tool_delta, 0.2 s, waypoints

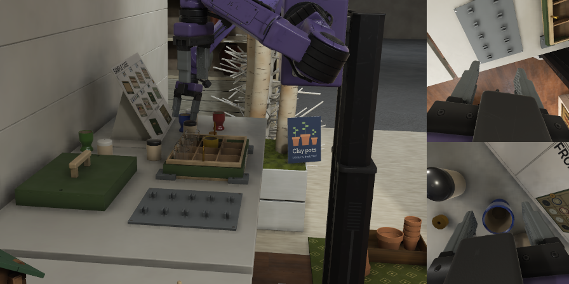R -99 479 1994, -15 97 -21, -80 1 60, 74. L -43 214 1292, 0 100 0, 58 0 81, 57. Base. Camera 533, 0 28 96, 100 -2 0

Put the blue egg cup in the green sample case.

R499500500500500500500 L499500500500500500500 B500500500
